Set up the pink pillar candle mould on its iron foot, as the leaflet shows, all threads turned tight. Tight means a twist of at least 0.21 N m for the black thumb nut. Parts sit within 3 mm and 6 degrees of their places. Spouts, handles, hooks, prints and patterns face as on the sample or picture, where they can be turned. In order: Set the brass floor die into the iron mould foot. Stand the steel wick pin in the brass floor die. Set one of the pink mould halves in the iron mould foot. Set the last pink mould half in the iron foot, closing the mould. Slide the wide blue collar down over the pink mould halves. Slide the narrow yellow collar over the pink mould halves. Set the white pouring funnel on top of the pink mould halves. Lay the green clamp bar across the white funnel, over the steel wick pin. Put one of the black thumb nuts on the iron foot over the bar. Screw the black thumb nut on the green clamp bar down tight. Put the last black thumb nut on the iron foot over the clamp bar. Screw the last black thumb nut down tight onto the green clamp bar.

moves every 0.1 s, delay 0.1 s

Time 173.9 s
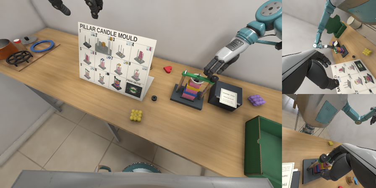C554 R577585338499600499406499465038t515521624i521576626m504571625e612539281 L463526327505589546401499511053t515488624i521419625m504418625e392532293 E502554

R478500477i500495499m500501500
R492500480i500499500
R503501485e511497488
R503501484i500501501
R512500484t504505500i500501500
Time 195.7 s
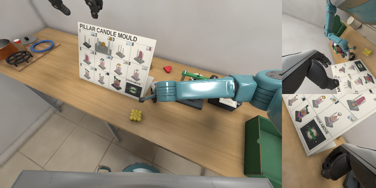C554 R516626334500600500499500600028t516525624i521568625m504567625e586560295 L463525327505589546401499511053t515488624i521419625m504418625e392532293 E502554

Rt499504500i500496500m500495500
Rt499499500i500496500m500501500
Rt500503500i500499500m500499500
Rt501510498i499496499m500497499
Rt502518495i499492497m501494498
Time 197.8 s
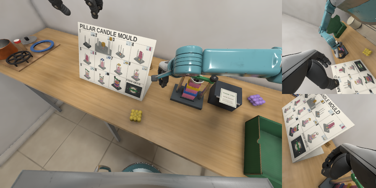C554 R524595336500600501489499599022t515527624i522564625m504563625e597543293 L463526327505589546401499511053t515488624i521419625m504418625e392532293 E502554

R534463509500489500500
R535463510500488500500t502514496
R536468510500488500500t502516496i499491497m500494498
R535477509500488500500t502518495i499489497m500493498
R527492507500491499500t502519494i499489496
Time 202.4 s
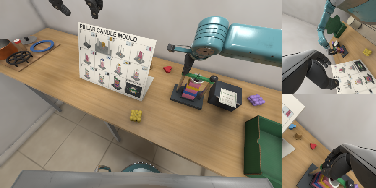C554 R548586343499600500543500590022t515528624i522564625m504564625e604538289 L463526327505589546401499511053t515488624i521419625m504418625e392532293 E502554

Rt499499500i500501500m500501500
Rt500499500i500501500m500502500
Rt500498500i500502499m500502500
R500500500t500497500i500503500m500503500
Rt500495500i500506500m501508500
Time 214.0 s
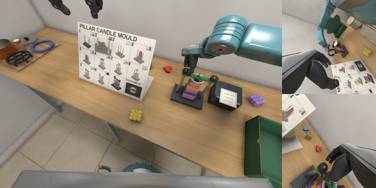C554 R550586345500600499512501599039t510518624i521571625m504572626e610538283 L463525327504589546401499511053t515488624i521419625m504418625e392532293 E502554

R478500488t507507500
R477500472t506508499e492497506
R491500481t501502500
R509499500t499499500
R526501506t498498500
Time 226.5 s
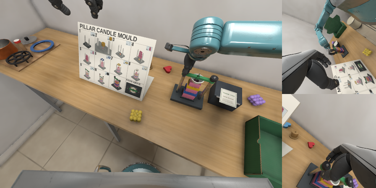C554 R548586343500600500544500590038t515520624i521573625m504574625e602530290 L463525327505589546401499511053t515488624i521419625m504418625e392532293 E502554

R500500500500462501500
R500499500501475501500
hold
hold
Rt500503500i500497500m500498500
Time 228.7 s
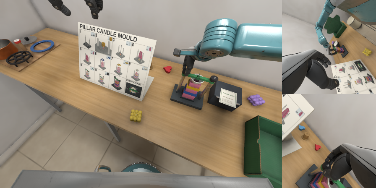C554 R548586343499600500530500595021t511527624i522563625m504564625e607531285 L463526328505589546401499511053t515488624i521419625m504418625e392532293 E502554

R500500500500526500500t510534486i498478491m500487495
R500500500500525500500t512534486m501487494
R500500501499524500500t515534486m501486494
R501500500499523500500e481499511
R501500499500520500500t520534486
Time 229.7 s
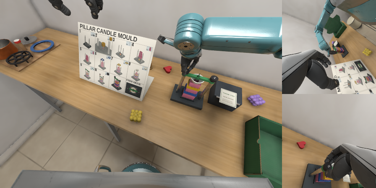C554 R547586344500600500578500563019t504528623i522559625m505565626e593530295 L463526327505589546401499511053t515488624i521419625m504418625e392532293 E502554

Rt514519495i498490496m499492497
Rt499500500i500499500m500499500
Rt499499500i500501500m500501500
R501500498t500499500i500502500m501501500
Rt501499500i500502500m500502500
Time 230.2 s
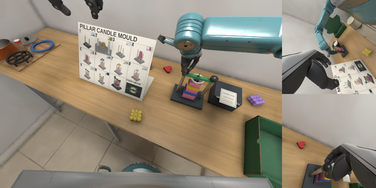C554 R547586344500600500578500562023t502526623i523561625m505567626e593530295 L463526327505589546401499511053t515488624i521419625m504418625e392532293 E502554

Rt501498500i500502500m500502500
Rt506492501i499510500m500508500
Rt508493501i499512500m499506500
Rt509496501i498510500m499503499
Rt506500500i499503500
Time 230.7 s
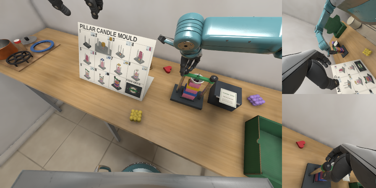C554 R547586343500600500579500562039t509520624i522572625m505574626e593530296 L463526328505589546401499511053t515488624i521419625m504418625e392532293 E502554

Rt504501500
R501500499
hold
R501500499
Rt501500500
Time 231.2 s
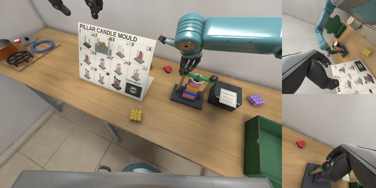C554 R548586343500600500579500562038t514520624i521574625m504573625e593530295 L463526328505589546401499511053t515488624i521419625m504418625e392532293 E502554

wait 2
R500491500e500490499
R500482500e499480498
R500475498e499473496
R502472494500498500500t500496500i500503500m500504500e504472492
R507475480500494500500t500491500i500509500m500510500e516478486
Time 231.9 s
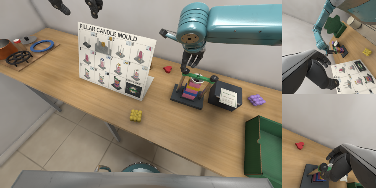C554 R548580342500600500579500562038t515520624i521574625m504573625e593523294 L463525327505589546401499511053t515488624i521419625m504418625e392532293 E502554

R512482465500490500500t500490500i500510500m500511500e527486479
R514488457500487500500m500507500e534493475
R515492454499486500500e533497473
R514492455499487500500e532498472
R513494457499487500500e528500472
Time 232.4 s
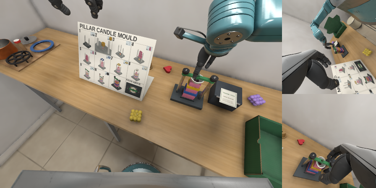C554 R553571325500600500566500575059t515510624i521584625m504584625e606516283 L463525327505589546401499511053t515488624i521419625m504418625e392532293 E502554

R511496466500490500500e524500475
R509498475500493500500
R504498487499496500500
R501499495
hold
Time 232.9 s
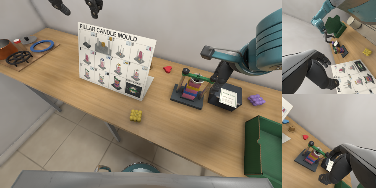C554 R558569310499600501553500585059t515510624i521584625m504584625e616516272 L463525327505589546401499511053t515488624i521419625m504418625e392532293 E502554

hold
hold
hold
hold
hold
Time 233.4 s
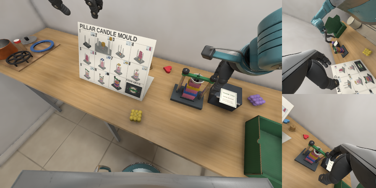C554 R558569309500600500553500585059t515510624i521584625m504584625e616516272 L463525327505589546401499511053t515488624i521419625m504418625e392532293 E502554

hold
hold
hold
hold
hold
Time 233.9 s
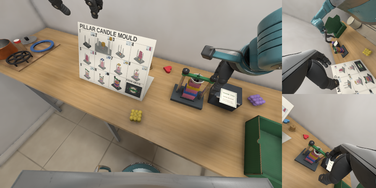C554 R558569309500600500553500585059t515510624i521584625m504584625e616516272 L463525327505589546401499511053t515488624i521419625m504418625e392532293 E502554

done
